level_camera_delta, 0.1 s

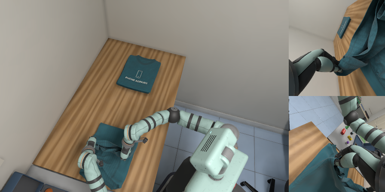R -48 1096 339, -4 97 25, -39 21 -89, 0, tips 15 43 104, 18 54 105, 4 45 106. L -249 1095 398, -34 91 26, -17 21 -96, 0, tips 12 -35 106, 20 -43 106, 3 -43 107. Base. Camera 2061, 4 83 55, 100 -5 0

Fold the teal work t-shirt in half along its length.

R500500500t502523488i499484494m500490495 L501500500500500500501t503481493i497510496m501508496 B488528500
